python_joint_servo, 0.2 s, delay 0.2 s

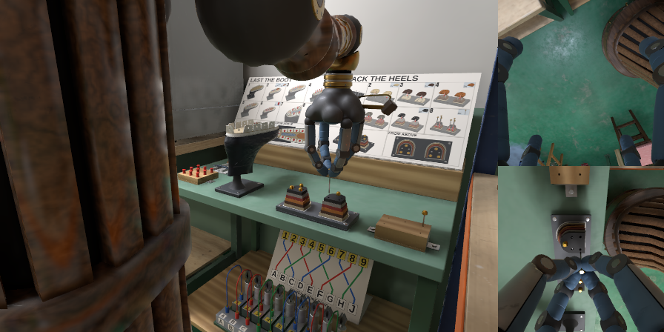R joints 1 -19 8 118 3 -99 -124, 383 -308 135, 0 0 -100, -43 90 0, 5, tips 0 -11 179, 13 0 179, 0 14 179, -12 0 178. L joints 98 -36 -52 137 -29 -110 27, 348 353 277, 0 0 -100, 0 -100 0, 195, tips 0 110 179, 110 0 179, 0 -110 179, -110 0 179. Torso joints 651. Base. Camera -295 -320 321, 92 29 -27, 30 -96 0
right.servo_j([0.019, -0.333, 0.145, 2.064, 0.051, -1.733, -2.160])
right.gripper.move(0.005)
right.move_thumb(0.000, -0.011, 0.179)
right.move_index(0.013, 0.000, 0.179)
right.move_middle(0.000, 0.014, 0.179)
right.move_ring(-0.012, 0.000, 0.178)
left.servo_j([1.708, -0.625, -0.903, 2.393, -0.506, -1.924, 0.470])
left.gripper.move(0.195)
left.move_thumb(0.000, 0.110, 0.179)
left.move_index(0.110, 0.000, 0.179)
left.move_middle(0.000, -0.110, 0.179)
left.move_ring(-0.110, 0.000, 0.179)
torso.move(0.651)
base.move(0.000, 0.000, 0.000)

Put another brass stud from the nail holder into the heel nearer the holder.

right.servo_j([0.019, -0.334, 0.145, 2.050, 0.052, -1.719, -2.159])
right.gripper.move(0.000)
right.move_thumb(0.000, -0.003, 0.175)
right.move_index(0.001, 0.000, 0.171)
right.move_middle(0.000, 0.000, 0.172)
right.move_ring(-0.001, 0.000, 0.172)
